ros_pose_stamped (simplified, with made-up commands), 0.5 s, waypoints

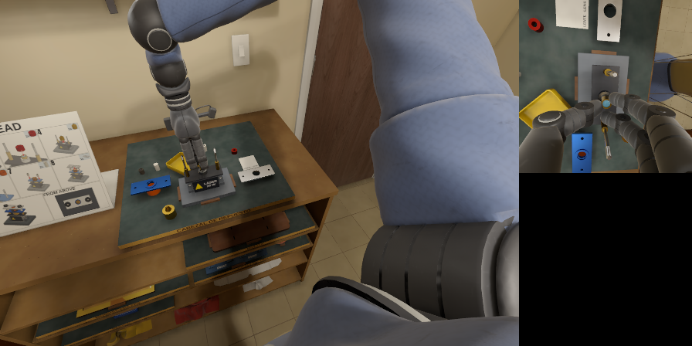R 644 -191 134, -11 -2 -99, -96 27 10, 2, tips 0 -15 176, 15 14 178, -15 3 175. Base. Camera 123 -52 587, 58 -41 -70, -57 -82 0
pose: {position: {x: 0.6436, y: -0.1912, z: 0.1338}, orientation: {x: 0.602, y: -0.796, z: -0.024, w: 0.048}}
gripper: {position: 0.0016}
thumb: {thumb_x: 0.0000, thumb_y: -0.0151, thumb_z: 0.1762}
index: {index_x: 0.0152, index_y: 0.0144, index_z: 0.1783}
middle: {middle_x: -0.0152, middle_y: 0.0034, middle_z: 0.1753}
base: {forward: 0.0000, left: 0.0000, turn_left: 0.000}

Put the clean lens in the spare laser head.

pose: {position: {x: 0.6435, y: -0.1916, z: 0.1262}, orientation: {x: 0.602, y: -0.796, z: -0.024, w: 0.048}}
gripper: {position: 0.0000}
thumb: {thumb_x: 0.0000, thumb_y: -0.0083, thumb_z: 0.1737}
index: {index_x: 0.0152, index_y: 0.0034, index_z: 0.1743}
middle: {middle_x: -0.0152, middle_y: 0.0039, middle_z: 0.1750}
